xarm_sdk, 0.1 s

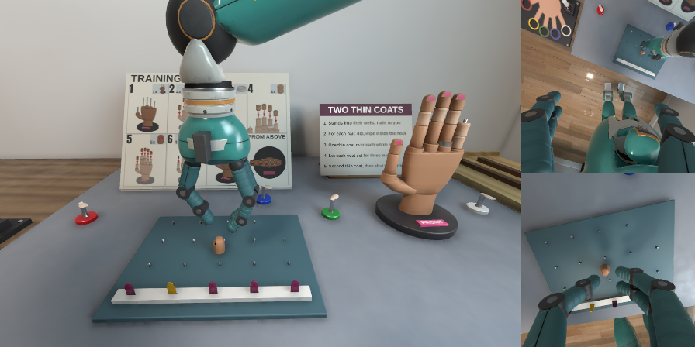R 468 -69 71, -1 -1 -100, -46 -89 1, 21, tips 0 -19 146, 12 18 147, -12 19 147. L 354 113 406, 0 0 -100, 0 -100 0, 126, tips 0 75 145, 12 -74 147, -12 -74 147. Base. Head -20 24. Camera 194 -31 260, 86 -31 -41, -34 -94 0
right.set_servo_cartesian([468.0, -69.0, 71.3, 179.6, 0.2, -27.2])
right.set_gripper_position(141)
right.move_thumb(0.0, -19.5, 145.6)
right.move_index(11.5, 18.2, 146.5)
right.move_middle(-11.5, 18.8, 146.5)
left.set_servo_cartesian([353.5, 113.2, 405.7, -179.9, -0.2, 0.0])
left.set_gripper_position(850)
left.move_thumb(0.0, 75.1, 145.4)
left.move_index(11.5, -74.0, 146.6)
left.move_middle(-11.5, -74.1, 146.5)
base.move(0.0, 0.0, 0.0)
head.move(-19.9, 23.9)

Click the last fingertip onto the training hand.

right.set_servo_cartesian([468.1, -60.4, 58.3, 180.1, -0.2, -30.2])
right.set_gripper_position(142)
right.move_thumb(0.0, -19.7, 145.7)
right.move_index(11.5, 18.1, 146.5)
right.move_middle(-11.5, 18.7, 146.6)
left.set_servo_cartesian([353.4, 112.7, 405.3, -180.0, -0.1, 0.0])
head.move(-20.0, 23.9)
